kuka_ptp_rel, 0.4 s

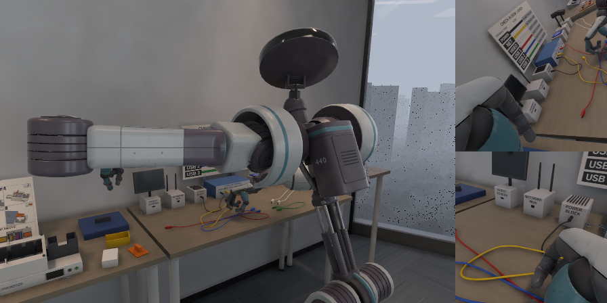R joints 54 56 -56 122 46 -46 54, 582 -90 844, -11 45 -88, 97 26 2, 7, tips 24 38 134, 26 78 135, 9 54 93. L joints 43 96 -25 107 127 -48 -53, 598 486 1086, 15 -10 -98, -60 78 -17, 9, tips 21 -37 153, 23 -79 155, 9 -54 93. Torso joints 481. Base. Camera -573 737 1425, 81 -55 -18, -56 -83 0

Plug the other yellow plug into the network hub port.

R: PTP_REL {A1 0.76, A2 -1.91, A3 -3.30, A4 -2.71, A5 2.08, A6 2.85, A7 -5.01}
L: PTP_REL {A1 0.06, A2 0.13, A3 -0.02, A4 0.08, A5 0.11, A6 0.06, A7 -0.01}
L: GRIP(9.3)
